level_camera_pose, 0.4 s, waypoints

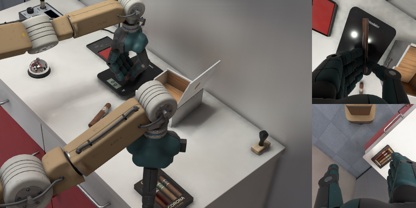R 32 1012 848, -1 100 0, 7 0 100, 156, tips 0 -96 181, 43 93 184, 14 93 184, -14 93 184, -43 93 184. L -44 1164 1499, -1 100 1, 93 1 -37, 11, tips 0 22 180, 43 -15 184, 14 -15 184, -14 -15 184, -43 -15 184. Camera 1239, 3 66 75, 100 -5 0
R508753462499600500507500600156t500500500i500500500m500500500r500500500l500500500 L489791625499600501593501463011t500500500i500500500m500500500r500500500l500500500

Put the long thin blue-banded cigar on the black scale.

R508758462499600500507500600156 L489796625499600501593501463000t500494498i500503499m500503499r500503499l500503499
